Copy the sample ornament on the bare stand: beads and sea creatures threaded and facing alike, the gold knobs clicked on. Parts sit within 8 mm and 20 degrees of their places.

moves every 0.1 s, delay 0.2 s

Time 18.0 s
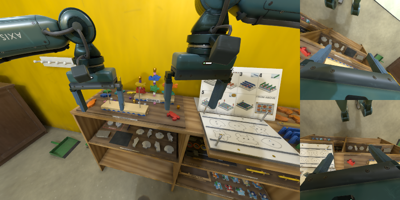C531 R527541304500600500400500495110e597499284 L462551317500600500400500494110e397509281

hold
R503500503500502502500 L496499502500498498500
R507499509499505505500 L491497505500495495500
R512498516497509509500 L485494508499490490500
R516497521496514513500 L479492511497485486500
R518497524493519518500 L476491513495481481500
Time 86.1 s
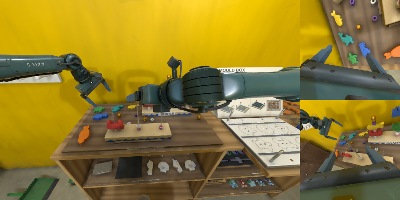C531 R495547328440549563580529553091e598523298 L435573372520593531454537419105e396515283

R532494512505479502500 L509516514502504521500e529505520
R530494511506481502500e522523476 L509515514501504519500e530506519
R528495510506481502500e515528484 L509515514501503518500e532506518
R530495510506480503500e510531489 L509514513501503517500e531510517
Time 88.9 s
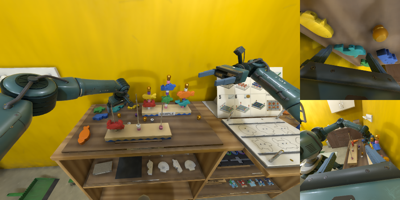C531 R559537350403516481480500598091e613551290 L445599386464587535431500428105e428530304

L500500500500500500497
hold
L500500500500500500497
hold
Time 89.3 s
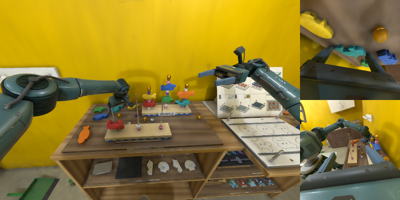C531 R559537350403516481480500598091e613551290 L445599386464587535431500428102e428530304

L500500500500500500497
hold
L500500500500500500497
hold
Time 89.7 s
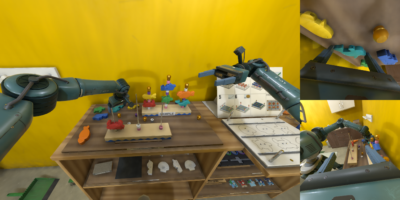C531 R559537350403516481480500598091e613551290 L445599386464587535431500428096e428530304

L500500500500500500497
hold
L500500500500500500497
L500500500500500500497
L500500500500500500497
L500500500500500500497
hold
L500498500500500500497
L501490500
L503481499500499500500
L510472496503495498500
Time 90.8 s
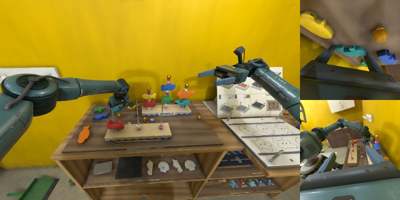C531 R559537350403516481480500598091e613551290 L445599386464587535431500428093e428530304

L520467494508490495500
L528461492513485491500
L533458491516481488500
L534457491517478486500
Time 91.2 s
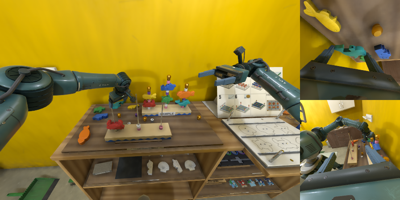C531 R559537350403516481480500598091e613551290 L449589385464586537436506423093e428524303

L534459491518476484500
L532460492519476482500
L530462492519476481500
L529463492519477480500
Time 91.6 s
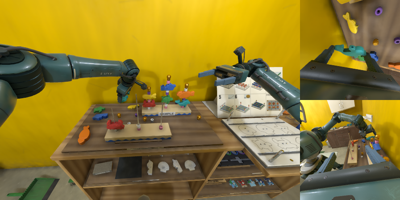C531 R559537350403516481480500598091e613551290 L463571381468582547466536413093e431514300

L529465492518477479500
L528467492518478478500e510482490
L527471490517478477500
L526476486517479476500
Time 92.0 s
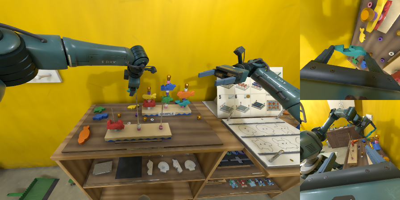C531 R559537350403516481480500598091e613551290 L476556378472576559509563423093e434506296

L526481483517480475500
L526488478516481474500
L526494474515481474500
L526500469515482473500
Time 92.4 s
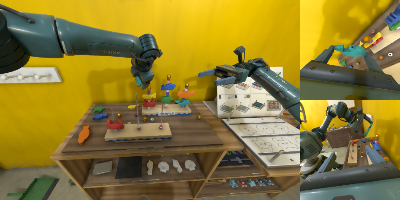C531 R559536350403516481480500598091e613551290 L487545372478568570552569450093e437500292

L527506464515483472500
L528510459514484472500
L528512458512486473500
L525511461510489478500e519496497
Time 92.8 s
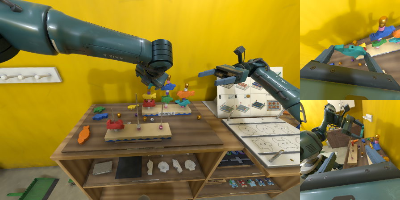C531 R559536350403516481480500598091e613551290 L498544359483559579585550481093e439496289

L521510467507491482500e520497497
L516508475505494488500
L511506483503496492500
L506503492
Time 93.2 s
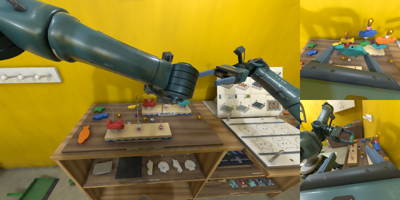C531 R559536350403516481480500598091e613551290 L509549343487551585598521502093e446494288

hold
L500500500
hold
hold
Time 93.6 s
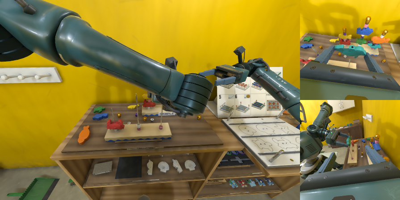C531 R559536350403516481480500598091e613551290 L512550339488549586599514506093e449494288

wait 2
L500500499
L499502497
L499503495500500499500
L499503495
L499504496
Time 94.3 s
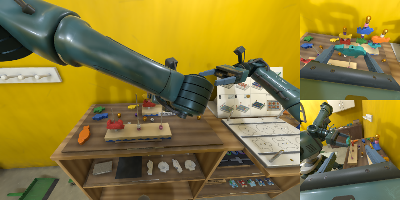C531 R559536350403516481480500598091e613551290 L512551338488549586599514506093e449494288

L500504496
L500505497
L500505498
L500506500
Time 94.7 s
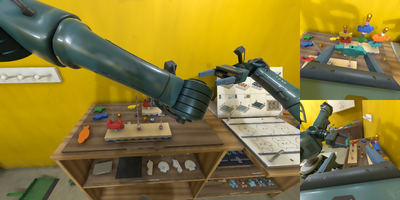C531 R559536350403516481480500598091e613551290 L512552336488550586599513506093e449495288

L500506500
L500506500
L500506500
L500504500
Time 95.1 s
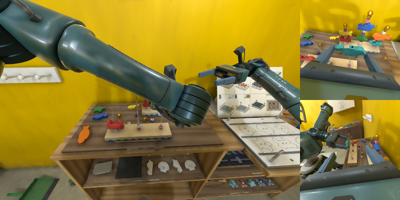C531 R559536350403516481480500598091e613551290 L512555336488550586599513506093e450495289

hold
hold
L500505500
L500511500
L500515500
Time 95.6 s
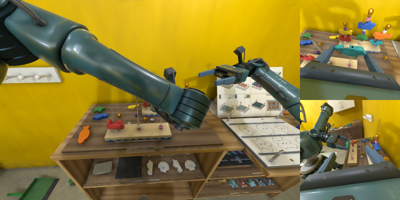C531 R559536350403516481480500598091e613551290 L512556336488550586599513506093e450496289

L499515500
L499516500
L500519500
L499524500e509509505
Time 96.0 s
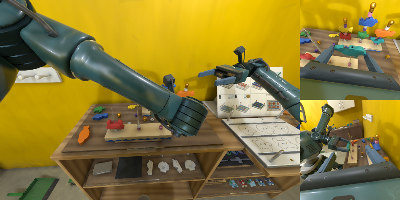C531 R559536350403516481480500598091e613551290 L512561336488550586599513506093e452498291

L499528501e511511506
L499531500e511514507
L500531500
L500528500
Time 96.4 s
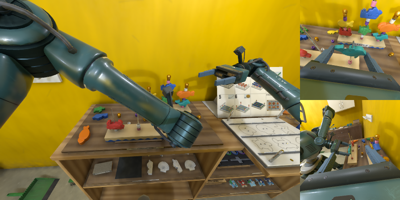C531 R559537350403516481480500598091e613551290 L512569336488549586599513506093e455502293

L500522500500499499500
L500515500
L500511500499500500513
hold
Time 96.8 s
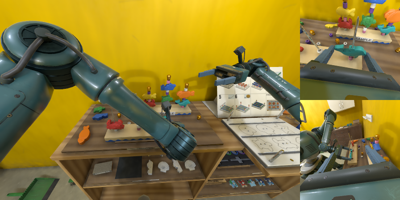C531 R559536350403516481480500598091e613551290 L512582336488549586599513506093e459509296

L500502500500500499500
hold
hold
hold
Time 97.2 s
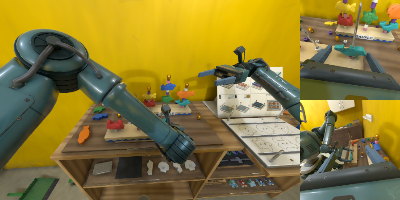C531 R559536350403516481480500598091e613551290 L512585336488550586599513506106e460511297

L501495492
L501490484500500501497
L496483481499500501500
L488477484498500500497
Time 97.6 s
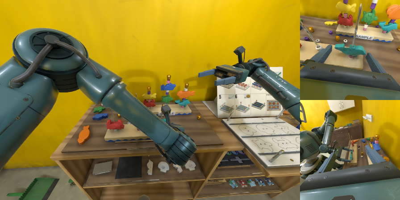C531 R559536350403516481480500598091e613551290 L512584334488550586599513506105e460510297

L476470490497499499500e467475491
L466465496495499498497e453473488
L461462499494499498500
L460462500493499497497
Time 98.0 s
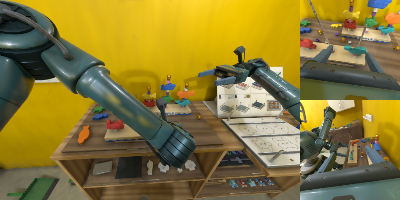C531 R559536350403516481480500598091e613551290 L505573328488553584599513506097e453503294

L460462500492498497500
L460462500491498497497
L460462499491498497500
L461463499491498497497e449499471
